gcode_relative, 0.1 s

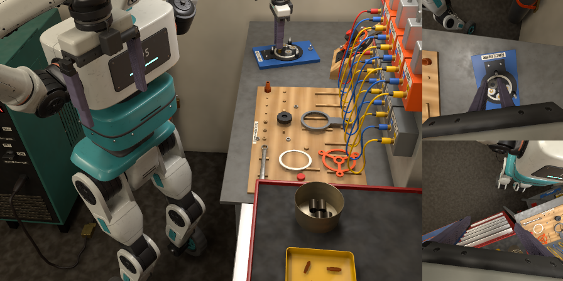R 330 -230 450, 0 0 -100, 0 100 0, 128. L 121 693 75, 0 -1 -100, -73 69 -1, 26. Base. Camera 944 -629 954, -51 55 -66, 77 63 -7

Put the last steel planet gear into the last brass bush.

T2 G91 G1 X-1.8 Y3.8 Z-5.1 A0.0 B0.1 C0.6 S15.2
